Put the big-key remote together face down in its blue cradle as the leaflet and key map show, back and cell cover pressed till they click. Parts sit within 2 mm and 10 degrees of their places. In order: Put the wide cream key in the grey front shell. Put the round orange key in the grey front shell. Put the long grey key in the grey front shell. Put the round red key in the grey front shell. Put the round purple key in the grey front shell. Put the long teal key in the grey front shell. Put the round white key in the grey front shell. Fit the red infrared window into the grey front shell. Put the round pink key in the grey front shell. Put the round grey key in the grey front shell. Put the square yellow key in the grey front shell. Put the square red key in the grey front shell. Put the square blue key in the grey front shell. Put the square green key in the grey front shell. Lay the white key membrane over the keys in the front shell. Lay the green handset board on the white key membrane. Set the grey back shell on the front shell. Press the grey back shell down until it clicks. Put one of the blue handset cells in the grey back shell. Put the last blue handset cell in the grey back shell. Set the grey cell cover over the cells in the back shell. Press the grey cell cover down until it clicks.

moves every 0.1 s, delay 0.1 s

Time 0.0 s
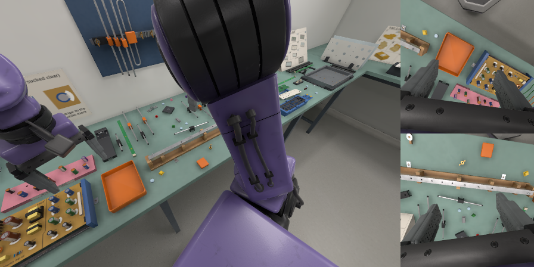C546 R505583369500600500438500422094e507508287 L434576294500600500438500421094e430513210 E448547

hold
R500497500 L500497500
R500491500e500491500 L500491500e500491500
R500482500e500482500 L500482500e500482500
R500473500e501474500 L500473500e500474500
R501468499e501472499 L500468499e501472500
R500469499e501472499 L500469499e501472500
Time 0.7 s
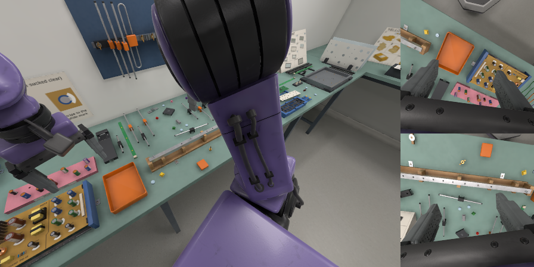C546 R505582369500600500438500422094e508508287 L434576294500600500438500421094e431513210 E448547

R500470500e500473499 L500470500e501472500
R500472500e500473500 L500472500e500473500
R500475500e500473501 L500475500e500473500
R500482500e498476501 L500482500e498476500
hold
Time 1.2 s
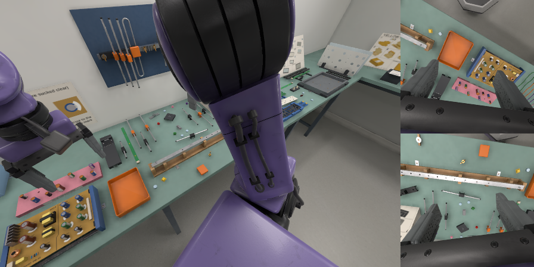C546 R505581368500600500438500422094e508507286 L434575294500600500438500421094e431512210 E448547

hold
hold
hold
hold
hold
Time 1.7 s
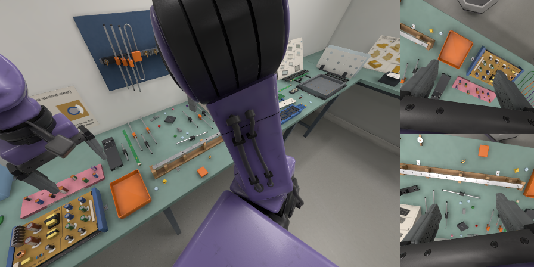C546 R505583368500600500438500422094e507508287 L434577294500600500438500421094e430513210 E448547

R500500499
R499503498498500499500
R497509495495500498500e504499508 L500500500
R495516491490501496500e508499516
R493523487486501494500e512498524
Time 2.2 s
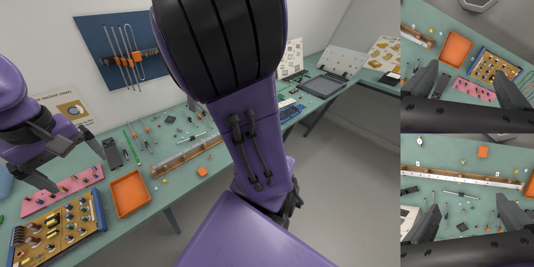C546 R505584368501600498438499422094e507508288 L434576294500600500438500421094e430513210 E448547

R491527483483500491500e515500531
R488530480482499489500e518501537
R486529478482498487500e522503543
R483526479483498486500e526506548
R481521482486497486500e530511552
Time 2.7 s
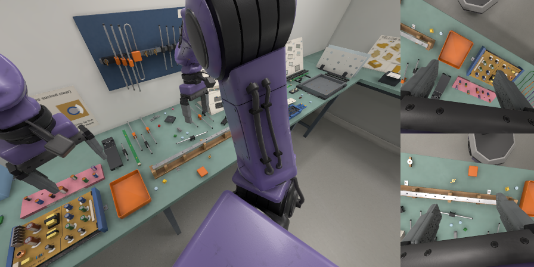C546 R501595361514596475437489423094e514508300 L434576294500600500438500421094e430513210 E448547

R479515487491496487500e534516553
R478509493496496490500e537521553
R478504499500495493500e540526552
R480501503502493498500e542531550
R483500507504490503500e544536547
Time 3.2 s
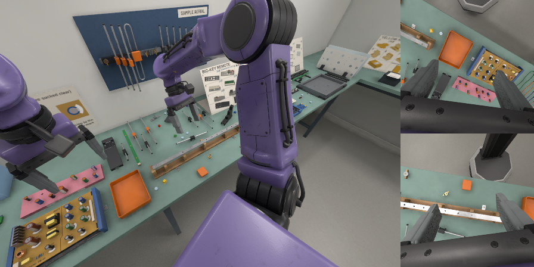C546 R492601356532588464440490421094e527515322 L434576294500600500438500421094e430513210 E448547

R486498512506490507500e545540542
R489494518508492511500e546543537
R492489524510495513500e545545531
R496486529512499514500e543545525
R501483533513503514500e539544519
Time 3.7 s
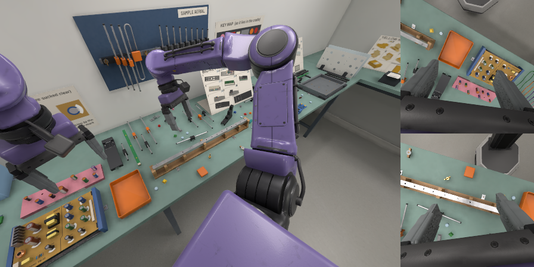C546 R486599361527593476451492413094e546531339 L434576294500600500438500421094e430513210 E448547

R505483534513507514500e536541513
R509482534512509513500e532538509
R512484531511509511500e526533506
R513487528510509509500e522528503
R512490522508508507500e517521501
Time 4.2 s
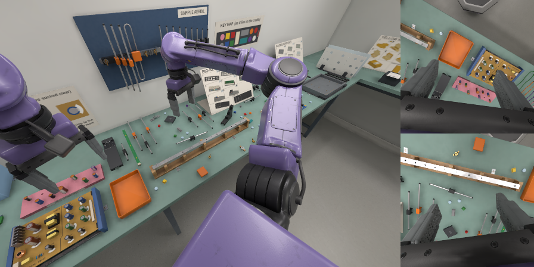C546 R489592375507599493444498417094e560548345 L434576294500600500438500421094e430513210 E448547

R509493515505506505500e512514500
hold
R502498503
hold
hold
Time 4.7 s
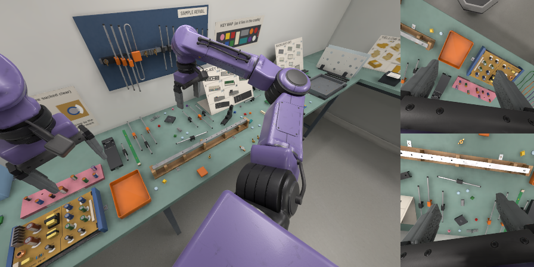C546 R492589382500600500438500421094e565554345 L434576294500600500438500421094e430513210 E448547

hold
E503500
E518500
E546499
E580499
E613499
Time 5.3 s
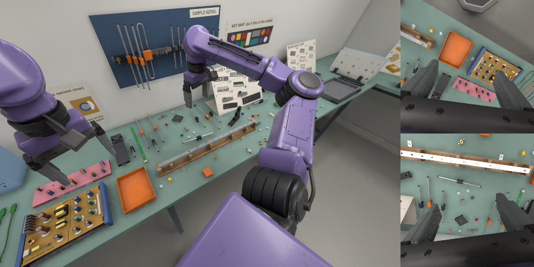C546 R507590382500600500431500428094e576554339 L441576300500600500431500428094e429513217 E453546

E638499
E652498
E652498
E640498
E615499
